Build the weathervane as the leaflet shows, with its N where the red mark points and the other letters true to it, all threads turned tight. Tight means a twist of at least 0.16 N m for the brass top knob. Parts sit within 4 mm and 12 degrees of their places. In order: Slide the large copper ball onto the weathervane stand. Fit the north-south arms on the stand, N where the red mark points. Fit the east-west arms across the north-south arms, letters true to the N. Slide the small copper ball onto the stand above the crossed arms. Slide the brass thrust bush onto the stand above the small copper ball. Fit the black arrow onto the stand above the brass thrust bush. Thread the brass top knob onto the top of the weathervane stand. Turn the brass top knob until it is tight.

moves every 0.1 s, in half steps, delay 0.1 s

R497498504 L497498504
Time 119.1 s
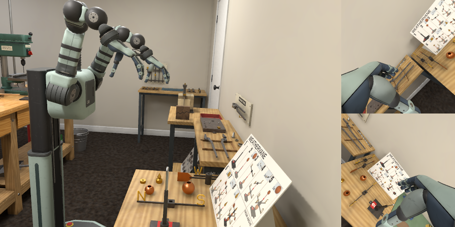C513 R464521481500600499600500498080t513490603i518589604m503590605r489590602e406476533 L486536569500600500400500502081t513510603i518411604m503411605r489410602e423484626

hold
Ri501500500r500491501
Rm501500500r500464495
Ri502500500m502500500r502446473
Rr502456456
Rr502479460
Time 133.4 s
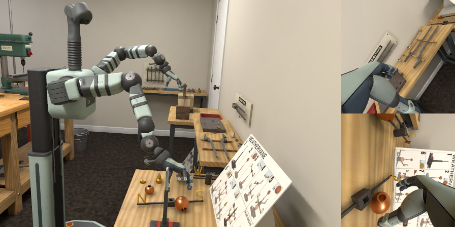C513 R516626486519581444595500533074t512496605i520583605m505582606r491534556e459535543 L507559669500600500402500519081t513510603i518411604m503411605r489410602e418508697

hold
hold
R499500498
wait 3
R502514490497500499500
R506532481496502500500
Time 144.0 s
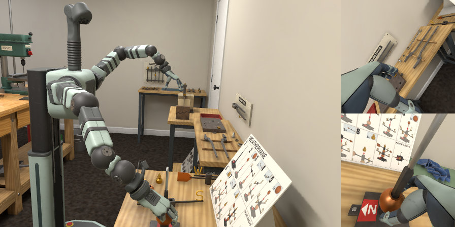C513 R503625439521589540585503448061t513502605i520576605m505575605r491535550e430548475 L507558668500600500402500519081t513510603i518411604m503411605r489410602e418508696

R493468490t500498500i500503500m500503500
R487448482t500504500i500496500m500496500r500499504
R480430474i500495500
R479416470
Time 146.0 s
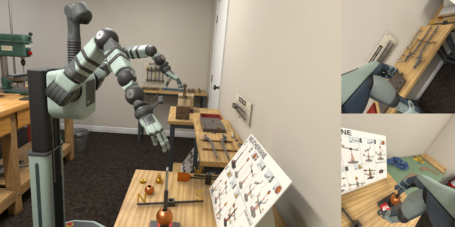C513 R499580474537592513532500405050t512508605i520571605m505571605r491533555e436493534 L507559669500600500402500519081t513510603i518411604m503411605r489410602e418508696

R507574537499514503500
R507576528500510500500
R506576521500508500500
R504576513500506500500
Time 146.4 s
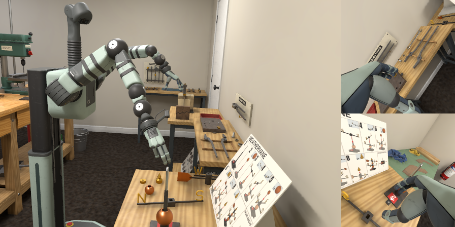C513 R502598483537593508520500402050t512508605i520571605m505571605r491533555e447505542 L507559669500600500402500519081t513510603i518411604m503411605r489410602e418508696

R504574509
R504574504500502500500
R504574503
R502568499e528562497
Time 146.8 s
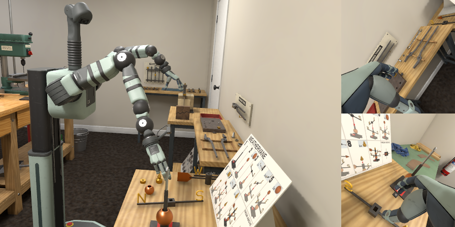C513 R504615486537593507518500402050t512508605i520571605m505571605r491533555e454518541 L507559669500600500402500519081t513510603i518411604m503411605r489410602e418508697

R502560499
R502548499
R500534500
R499520498
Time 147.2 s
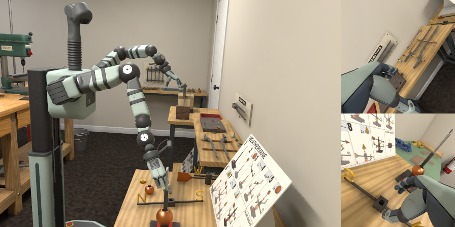C513 R504628486537593507518501402050t512508605i520571605m505571605r491533555e457527540 L507559669500600500402500519081t513510603i518411604m503411605r489410602e418508697

hold
hold
hold
hold
hold
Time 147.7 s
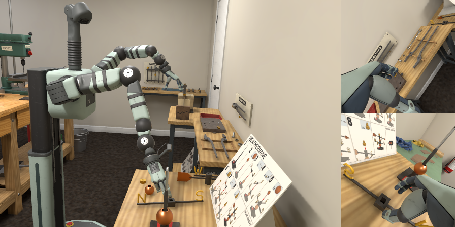C513 R505629486537593507518501402050t512508605i520571605m505571605r491533555e458528540 L507559669500600500402500519081t513510603i518411604m503411605r489410602e418508697

R500500496
hold
hold
hold
R504514500
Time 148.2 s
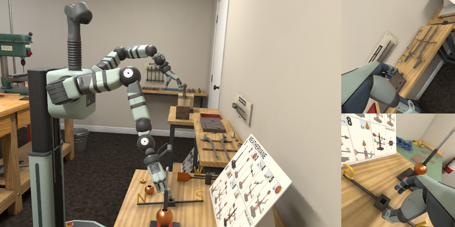C513 R505630485537593507518501402050t512508605i520571605m505571605r491533555e458528539 L507559668500600500402500519081t513510603i518411604m503411605r489410602e418508697

R512528501500502500500
R514534502
R513534500t500501500i500498500m500498500
R509526500t500505500i500495500m500495500
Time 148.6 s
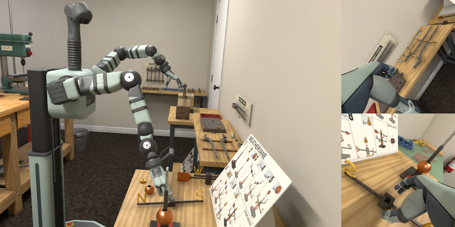C513 R508636486537593507517501401050t512508605i520571605m505571605r491533555e459535538 L507559669500600500402500519081t513510603i518411604m503411605r489410602e418508697

R504518500
R503508501t501507500
Rt501500500
Rt500504500i500497500m500497500
